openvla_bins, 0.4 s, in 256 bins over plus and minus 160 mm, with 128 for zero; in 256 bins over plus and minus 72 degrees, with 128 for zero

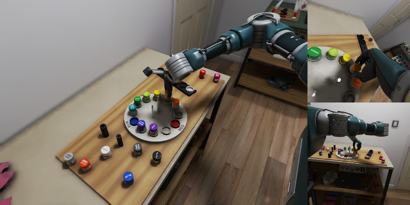R 66 -46 789, 1 71 70, -2 -70 71, 22, tips 15 27 124, 24 65 126, 6 63 125, -10 43 56, -22 42 51. Base. Camera 609, -1 -71 -71

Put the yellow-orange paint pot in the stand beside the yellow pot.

128 130 130 128 128 128 20 127 122 131 128 130 129 129 131 129 128 128 128 128 128 128 128 128 128
